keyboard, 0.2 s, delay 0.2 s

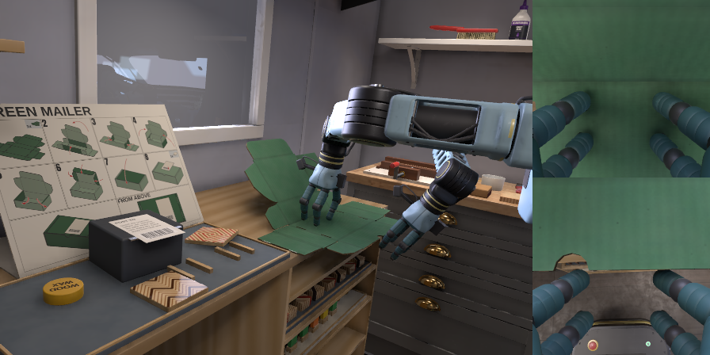R 342 363 959, -40 87 29, 60 1 80, 46, tips 19 -31 131, 19 31 131, -19 31 131, -19 -31 131. L 157 320 1025, -11 99 8, 61 0 79, 45, tips 19 31 131, 19 -31 131, -19 -31 131, -19 31 131. Base. Camera 1226, 2 22 97, 100 -8 0

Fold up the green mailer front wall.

R> a1 r21 w2 j1 L> x1 middle 0 -1 -1 ring 0 -2 -1
